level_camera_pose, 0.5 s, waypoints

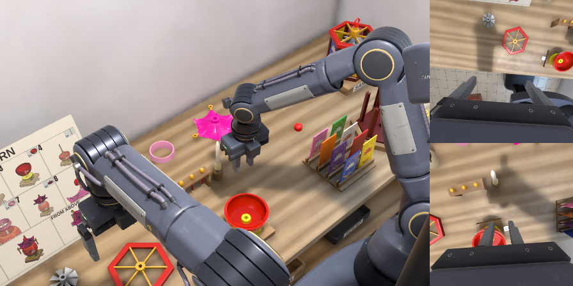R 61 1005 891, -1 100 8, 85 -3 53, 31. L -178 819 554, 0 100 0, 77 0 64, 110. Base. Camera 1160, -1 72 69, 100 1 0
R515751473499600508585497553031 L456705388500600500577500564110 B500500500

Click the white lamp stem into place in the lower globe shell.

R499748496489599513577500564031
